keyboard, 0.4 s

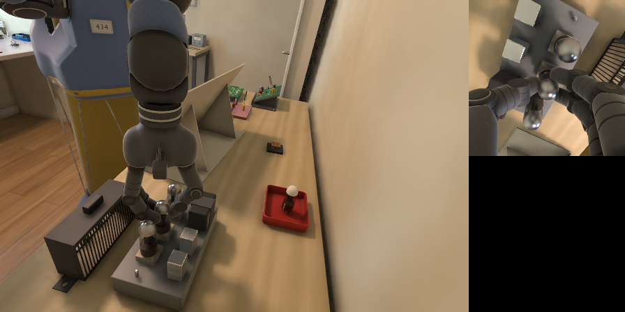R -90 341 342, 0 100 0, -99 0 -15, 13, tips 0 -19 175, 15 13 177, -15 18 177. Camera 1251, 7 52 85, 99 -12 0

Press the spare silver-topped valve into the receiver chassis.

> r3 w1 x2 thumb 0 -32 16 index 0 24 12 middle 0 25 11
